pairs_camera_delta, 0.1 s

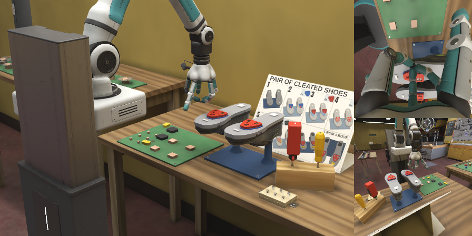R 91 -60 1852, 1 94 35, 97 8 -23, 10, tips 0 -13 132, 104 -34 137, 7 10 132, -8 11 133, -107 -35 134. Base. Camera 809, -2 -94 -35

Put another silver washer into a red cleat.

position x=+36 y=+7 z=-20 rotation rx=-0.2 ry=+6.2 rz=+2.1 grip=-2 thumb thumb_x=+0 thumb_y=+1 thumb_z=+0 index index_x=+0 index_y=+0 index_z=-1 middle middle_x=+0 middle_y=-1 middle_z=-1 ring ring_x=+1 ring_y=-2 ring_z=-1 little little_x=-1 little_y=+0 little_z=+0 | base forward=+0 left=+0 turn_left=+0.0
